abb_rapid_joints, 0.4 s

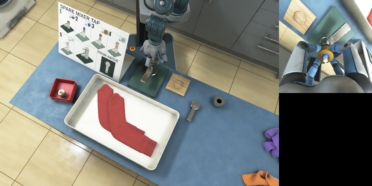R joints -32 59 5 122 0 52 94, 476 -51 138, 0 0 -100, -52 -85 0, 41, tips 0 -30 156, 30 0 157, 0 30 157, -30 0 157. Torso joints 577. Base. Camera 1047 -143 1057, -39 1 -92, 4 100 0
MoveAbsJ [-32.4,59.0,5.4,122.4,0.2,52.0,94.5], vmax, fine, tool0;
g_MoveTo 41.2;
Set_thumb [0.0,-29.8,156.0];
Set_index [30.0,0.0,157.0];
Set_middle [0.0,30.3,157.2];
Set_ring [-30.3,0.0,156.9];
Set_torso [577.1];
Set_base [0.0,0.0,0.0];

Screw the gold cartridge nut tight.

MoveAbsJ [-33.1,60.3,5.8,121.7,0.0,52.3,107.3], vmax, fine, tool0;
g_MoveTo 26.3;
Set_thumb [0.0,-4.3,142.9];
Set_index [-10.0,0.0,132.6];
Set_middle [0.0,-10.5,132.4];
Set_ring [9.6,0.0,132.5];
Set_base [0.1,0.0,0.0];
